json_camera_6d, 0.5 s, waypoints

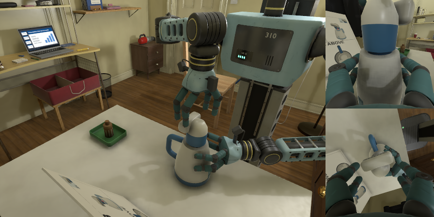R 94 14 534, 0 85 52, 86 -27 44, 84, tips 18 -51 131, 19 50 131, -19 50 131, -19 -50 131. L 104 129 597, -100 0 0, 0 -52 86, 69, tips 19 42 131, 19 -43 131, -19 -56 131, -19 56 131. Base. Camera 522, 1 -85 -52
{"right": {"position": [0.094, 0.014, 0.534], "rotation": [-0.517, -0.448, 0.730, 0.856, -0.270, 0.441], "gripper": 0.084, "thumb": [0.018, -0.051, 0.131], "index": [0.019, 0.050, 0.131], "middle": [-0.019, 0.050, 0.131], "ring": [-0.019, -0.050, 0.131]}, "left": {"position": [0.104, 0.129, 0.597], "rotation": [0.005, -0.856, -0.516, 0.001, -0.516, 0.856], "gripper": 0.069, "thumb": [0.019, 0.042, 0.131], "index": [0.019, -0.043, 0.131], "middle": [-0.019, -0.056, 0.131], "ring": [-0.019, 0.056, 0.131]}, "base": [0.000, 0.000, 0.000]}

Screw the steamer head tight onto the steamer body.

{"right": {"position": [0.096, 0.014, 0.534], "rotation": [-0.976, 0.108, -0.187, -0.216, -0.514, 0.830], "gripper": 0.084, "thumb": [0.018, -0.050, 0.131], "index": [0.019, 0.051, 0.131], "middle": [-0.019, 0.050, 0.131], "ring": [-0.019, -0.051, 0.131]}, "left": {"position": [0.104, 0.130, 0.597], "rotation": [0.005, -0.855, -0.518, 0.001, -0.518, 0.855], "gripper": 0.054, "thumb": [0.019, 0.015, 0.127], "index": [0.017, -0.002, 0.121], "middle": [-0.021, -0.018, 0.129], "ring": [-0.020, 0.020, 0.130]}, "base": [0.000, 0.000, 0.000]}
